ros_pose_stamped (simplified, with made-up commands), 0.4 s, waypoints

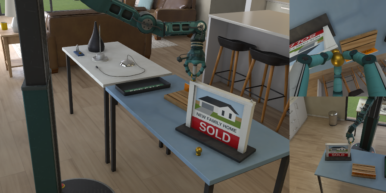R 649 2 316, 10 26 -96, 31 91 28, 25, tips 0 -21 151, 18 10 151, -18 10 151. Base. Camera 101 -1467 890, 18 89 -41, 98 -18 3
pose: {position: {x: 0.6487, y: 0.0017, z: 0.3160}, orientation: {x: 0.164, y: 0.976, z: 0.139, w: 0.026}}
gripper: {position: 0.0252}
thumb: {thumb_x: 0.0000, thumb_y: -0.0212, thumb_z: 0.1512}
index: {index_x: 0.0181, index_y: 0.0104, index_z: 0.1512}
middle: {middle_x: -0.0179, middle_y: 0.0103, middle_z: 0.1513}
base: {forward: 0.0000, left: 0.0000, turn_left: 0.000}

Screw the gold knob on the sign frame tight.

pose: {position: {x: 0.6491, y: 0.0025, z: 0.3170}, orientation: {x: 0.595, y: 0.792, z: 0.111, w: 0.084}}
gripper: {position: 0.0104}
thumb: {thumb_x: 0.0000, thumb_y: -0.0021, thumb_z: 0.1413}
index: {index_x: -0.0058, index_y: -0.0035, index_z: 0.1363}
middle: {middle_x: 0.0055, middle_y: -0.0031, middle_z: 0.1368}
base: {forward: 0.0001, left: 0.0000, turn_left: 0.000}
